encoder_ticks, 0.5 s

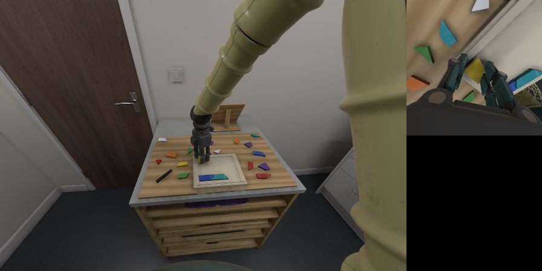R joints 151 -6 24 114 -11 -38 88, 624 13 61, 0 0 -100, -82 -57 1, 39. Torso joints 526. Base. Camera 138 1 532, 82 1 -58, 1 -100 0
3768,1979,2320,3344,1928,1614,3045,39,526,0,0,2048

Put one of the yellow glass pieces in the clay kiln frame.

3760,1975,2317,3346,1928,1626,3044,30,526,0,0,2048
